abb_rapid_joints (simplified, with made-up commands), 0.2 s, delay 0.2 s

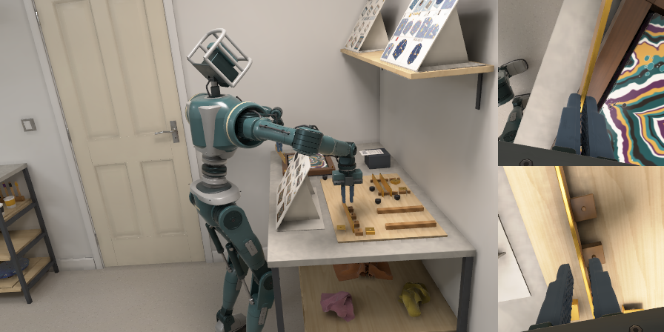R joints 83 86 -106 110 -99 69 -31, 346 -435 88, -1 0 -100, 84 -54 0, 18. L joints 82 49 -97 90 -96 77 -71, 495 272 111, 0 0 -100, 92 -38 0, 4. Torso joints 465. Base. Camera -645 -1523 770, 44 84 -33, 86 -49 -11
T_ROB_R: MoveAbsJ [83.0,86.1,-106.5,110.1,-99.0,68.8,-31.4], v10, fine, tool0;
T_ROB_R: g_MoveTo 18.2;
T_ROB_L: MoveAbsJ [81.8,49.5,-96.6,90.3,-95.5,77.3,-70.7], v10, fine, tool0;
T_ROB_L: g_MoveTo 3.7;
Set_torso [465.4];
Set_base [0.0,0.0,0.0];

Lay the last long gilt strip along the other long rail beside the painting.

T_ROB_R: MoveAbsJ [80.4,84.5,-107.8,108.5,-100.2,65.1,-30.8], v100, fine, tool0;
T_ROB_L: g_MoveTo 0.3;
